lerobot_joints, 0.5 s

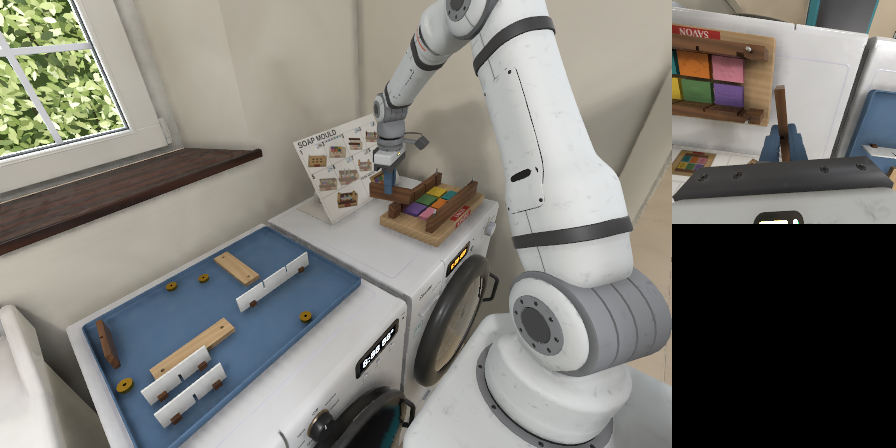R joints 32 33 95 -1 51 136, 539 -300 1024, 0 -2 -100, -24 97 -2, 11. Torso joints 559. Base. Camera 78 351 1424, 61 -57 -54, -71 -70 -7
{"j1.pos": 31.6, "j2.pos": 32.7, "j3.pos": 95.4, "j4.pos": -1.5, "j5.pos": 51.2, "j6.pos": 135.6, "grip.pos": 10, "t1.pos": 559.1, "forward.pos": 0.0, "left.pos": 0.0, "turn_left.pos": 0.0}

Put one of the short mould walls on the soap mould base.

{"j1.pos": 41.6, "j2.pos": 37.5, "j3.pos": 89.0, "j4.pos": -0.3, "j5.pos": 53.9, "j6.pos": 136.7, "grip.pos": 0, "t1.pos": 559.1, "forward.pos": -0.1, "left.pos": 0.0, "turn_left.pos": 0.0}
